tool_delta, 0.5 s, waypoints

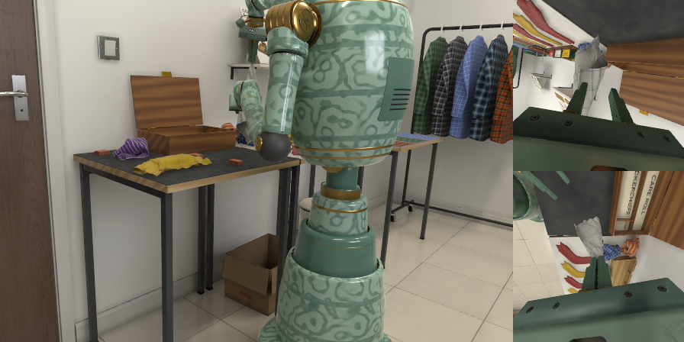R -21 -84 1612, -6 97 24, -89 -16 42, 2. L -40 109 1480, -5 34 94, -100 0 -6, 40. Base. Camera 1094, 1 22 98, 100 -4 0

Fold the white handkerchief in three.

R500500500500500500501 L500500500500500500500 B500500500
